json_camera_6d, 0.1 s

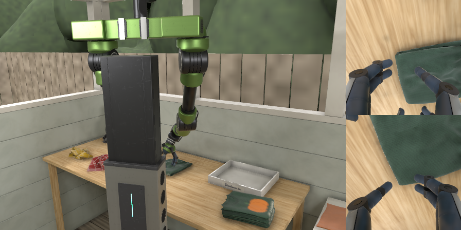R -23 329 1889, 2 97 25, 83 -16 54, 45, tips 0 -32 145, 12 30 147, -12 30 147. L -126 311 1977, 2 97 24, 84 -15 52, 45, tips 0 32 146, 12 -30 147, -12 -30 147. Base. Camera 1659, -2 -97 -25
{"right": {"position": [-0.023, 0.329, 1.889], "rotation": [-0.564, -0.194, 0.803, 0.826, -0.158, 0.542], "gripper": 0.045, "thumb": [0.000, -0.032, 0.145], "index": [0.012, 0.030, 0.147], "middle": [-0.012, 0.030, 0.147]}, "left": {"position": [-0.126, 0.311, 1.977], "rotation": [-0.537, -0.194, 0.821, 0.844, -0.148, 0.516], "gripper": 0.045, "thumb": [0.000, 0.032, 0.146], "index": [0.012, -0.030, 0.147], "middle": [-0.012, -0.030, 0.147]}, "base": [0.000, 0.000, 0.000]}

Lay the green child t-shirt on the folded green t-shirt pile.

{"right": {"position": [-0.025, 0.332, 1.886], "rotation": [-0.580, -0.192, 0.791, 0.814, -0.161, 0.558], "gripper": 0.045, "thumb": [0.000, -0.031, 0.145], "index": [0.012, 0.030, 0.147], "middle": [-0.012, 0.030, 0.147]}, "left": {"position": [-0.127, 0.312, 1.976], "rotation": [-0.553, -0.194, 0.810, 0.833, -0.156, 0.531], "gripper": 0.045, "thumb": [0.000, 0.032, 0.146], "index": [0.012, -0.030, 0.147], "middle": [-0.012, -0.031, 0.147]}, "base": [0.000, 0.000, 0.000]}
